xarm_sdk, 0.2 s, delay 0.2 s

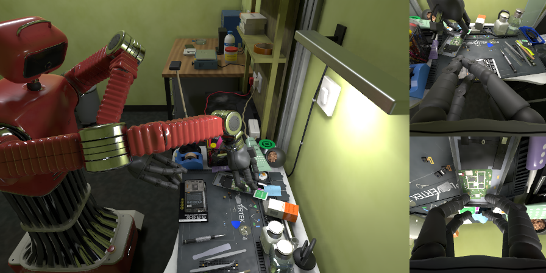R 801 -138 33, 39 -10 -92, 28 96 1, 26, tips 18 -21 147, 18 21 147, -18 21 147, -18 -21 147. L 561 -189 98, 85 -15 -50, -15 -99 5, 0, tips 18 -23 142, 18 -33 158, -18 -9 155, -18 9 156. Camera 652 -708 618, 0 82 -57, 100 0 0
right.set_servo_cartesian([800.8, -137.6, 33.2, 179.2, 23.5, 163.2])
right.set_gripper_position(174)
right.move_thumb(18.4, -21.1, 146.9)
right.move_index(18.4, 20.7, 146.6)
right.move_middle(-18.4, 20.7, 146.6)
right.move_ring(-18.4, -20.7, 146.6)
left.set_servo_cartesian([561.2, -189.3, 98.2, 174.7, -60.0, -3.8])
left.set_gripper_position(0)
left.move_thumb(18.4, -23.4, 142.0)
left.move_index(18.4, -33.1, 157.8)
left.move_middle(-18.4, -9.2, 155.2)
left.move_ring(-18.4, 9.0, 155.6)

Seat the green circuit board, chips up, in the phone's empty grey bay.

right.set_servo_cartesian([800.9, -137.5, 25.7, 179.1, 23.6, 163.0])
right.set_gripper_position(173)
right.move_index(18.4, 20.8, 147.0)
right.move_middle(-18.4, 20.8, 147.0)
right.move_ring(-18.4, -20.8, 147.0)
left.set_servo_cartesian([561.2, -189.2, 98.3, 174.7, -60.0, -3.8])
left.move_thumb(18.4, -36.9, 127.5)
left.move_index(18.4, -18.3, 157.8)
left.move_middle(-18.4, -9.5, 155.0)
left.move_ring(-18.4, 9.5, 155.0)
